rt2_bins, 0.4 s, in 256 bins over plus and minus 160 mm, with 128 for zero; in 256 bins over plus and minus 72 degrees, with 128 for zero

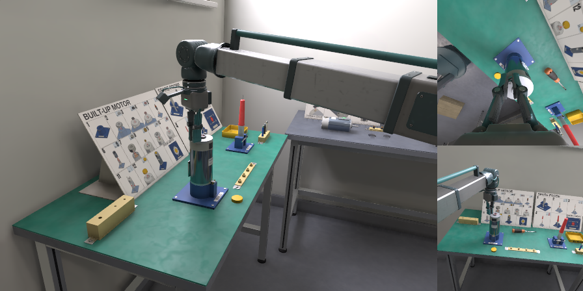R 811 -272 211, -1 0 -100, 81 -59 0, 8. Base. Camera 452 498 500, 33 -88 -35, -93 -35 2

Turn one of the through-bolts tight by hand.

0 128 128 128 128 129 124 235 128 128 128
